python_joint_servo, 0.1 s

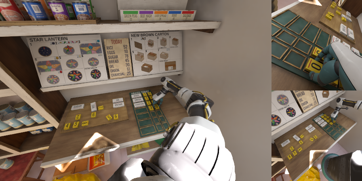R joints 1 68 63 109 -87 -84, 290 -568 33, -14 11 -98, 53 85 2, 17, tips 15 25 124, 15 69 125, 7 45 63, -10 43 56, -22 42 51. Torso joints 448. Base. Head -45 40. Camera 50 -67 660, 54 -54 -65, -71 -71 0
arm.servo_j([0.018, 1.189, 1.103, 1.900, -1.514, -1.470])
arm.gripper.move(0.017)
arm.move_thumb(0.015, 0.025, 0.124)
arm.move_index(0.015, 0.069, 0.125)
arm.move_middle(0.007, 0.045, 0.063)
arm.move_ring(-0.010, 0.043, 0.056)
arm.move_little(-0.022, 0.042, 0.051)
torso.move(0.448)
base.move(0.000, 0.000, 0.000)
head.move(-0.785, 0.699)

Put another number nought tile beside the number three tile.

arm.servo_j([0.025, 1.178, 1.095, 1.885, -1.516, -1.476])
arm.gripper.move(0.002)
arm.move_thumb(0.016, 0.037, 0.121)
arm.move_index(0.017, 0.057, 0.122)
arm.move_ring(-0.011, 0.043, 0.055)
